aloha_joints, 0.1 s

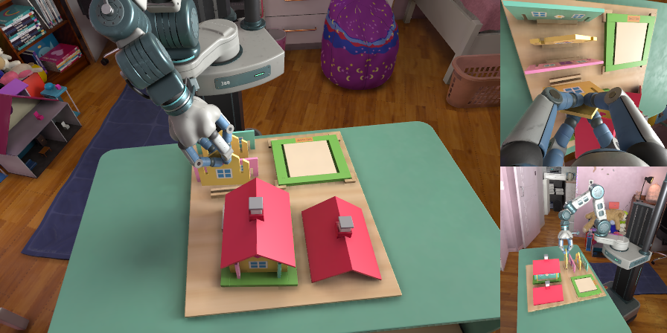R joints 50 -27 10 124 -30 43 -27, 495 -122 159, 12 35 -93, 89 38 26, 7, tips 0 -13 156, 13 0 156, 0 13 156, -13 0 156. Torso joints 565. Camera 970 -201 683, -61 19 -77, 35 94 -5
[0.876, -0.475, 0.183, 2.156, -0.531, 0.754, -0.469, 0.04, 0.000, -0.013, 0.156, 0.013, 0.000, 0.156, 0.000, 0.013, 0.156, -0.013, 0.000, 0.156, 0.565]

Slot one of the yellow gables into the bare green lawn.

[0.845, -0.461, 0.046, 2.171, -0.545, 0.815, -0.277, 0.00, 0.000, 0.011, 0.140, -0.022, 0.000, 0.129, 0.000, -0.021, 0.129, 0.021, 0.000, 0.129, 0.564]
